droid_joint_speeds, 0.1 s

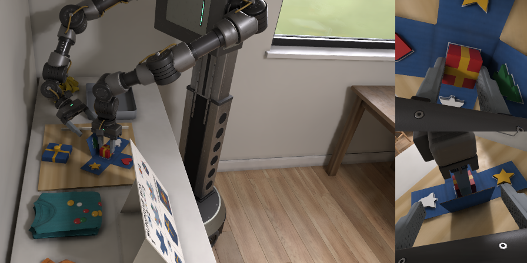R joints 64 24 -127 54 4 55 -129, 521 -120 111, -21 85 -48, 97 24 0, 97. L joints 64 -14 -114 42 -61 -5 -9, 499 -30 47, 0 0 -100, 35 -94 0, 39. Torso joints 912. Base. Camera 1304 975 1040, -68 -48 -56, -65 75 14

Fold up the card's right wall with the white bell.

[-0.13, 0.42, 0.17, 0.82, 0.10, -1.00, 0.14, 0.12, 0.00, 0.01, 0.00, 0.00, 0.00, 0.01, -0.01, 0.70, 0.000, 0.000, 0.000, 0.00]
